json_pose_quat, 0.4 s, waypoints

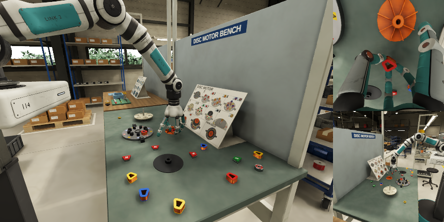R 626 285 47, 1 0 -100, 65 -76 1, 31, tips 0 -23 146, 96 -31 142, 14 20 146, -14 19 146, -96 -31 142. Base. Camera 441 -465 389, 18 94 -28, 98 -19 -1
{"arm": {"position": [0.626, 0.285, 0.047], "rotation": [0.002, 0.937, 0.349, 0.003], "gripper": 0.031, "thumb": [0.000, -0.023, 0.146], "index": [0.096, -0.031, 0.142], "middle": [0.014, 0.020, 0.146], "ring": [-0.014, 0.019, 0.146], "little": [-0.096, -0.031, 0.142]}, "base": [0.000, 0.000, 0.000]}

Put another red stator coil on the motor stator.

{"arm": {"position": [0.568, 0.336, 0.072], "rotation": [0.001, 0.767, 0.641, -0.002], "gripper": 0.016, "thumb": [0.000, -0.011, 0.140], "index": [0.089, -0.029, 0.145], "middle": [0.008, 0.012, 0.142], "ring": [-0.007, 0.010, 0.141], "little": [-0.092, -0.030, 0.144]}}
